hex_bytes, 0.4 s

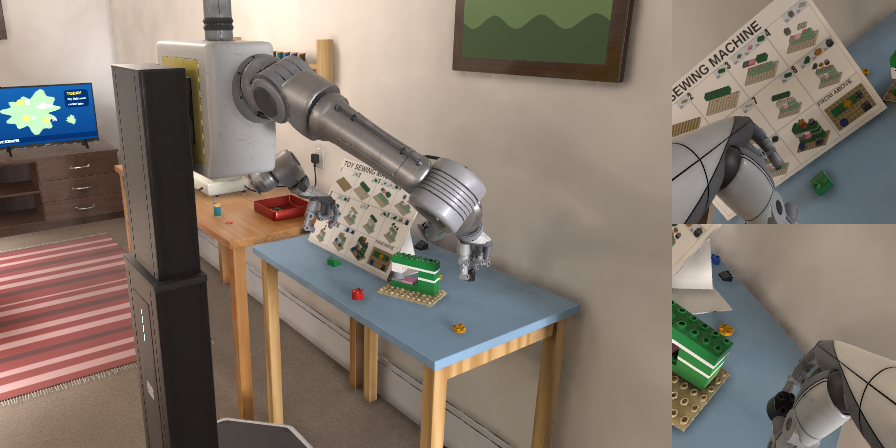R 332 599 1417, 0 100 0, 58 0 81, 13, tips 16 30 122, 19 71 123, 7 47 70, -11 45 62. L -46 575 1723, 1 100 0, -83 1 -56, 29, tips 15 -20 122, 16 -82 123, 7 -47 80, -11 -43 71. Base. Camera 687, 0 31 95, 100 1 0

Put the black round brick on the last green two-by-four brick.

A3E84864180E7F7AF6FF180080080080080080080081A7EF8008137F6800800800800800800B8D800800800800800800800800800800800800800800800
